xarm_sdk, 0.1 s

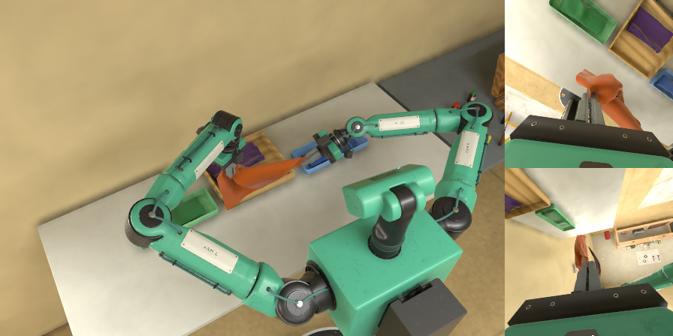R 518 -68 365, 8 90 -42, -100 8 0, 2. L 552 188 425, 0 0 -100, 43 -90 0, 3. Base. Camera -326 536 1566, 58 -28 -77, -46 -89 -2
right.set_servo_cartesian([518.0, -67.6, 364.6, 179.4, 64.9, -95.4])
right.set_gripper_position(15)
left.set_servo_cartesian([551.6, 187.8, 425.4, 180.0, -0.1, 25.2])
left.set_gripper_position(26)
base.move(0.0, 0.0, 0.0)

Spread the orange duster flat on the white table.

right.set_servo_cartesian([518.0, -67.6, 364.6, 179.4, 64.9, -95.3])
right.set_gripper_position(0)
left.set_servo_cartesian([551.5, 187.5, 425.5, 180.2, -0.5, 25.2])
left.set_gripper_position(335)
base.move(-0.1, 0.0, 0.0)
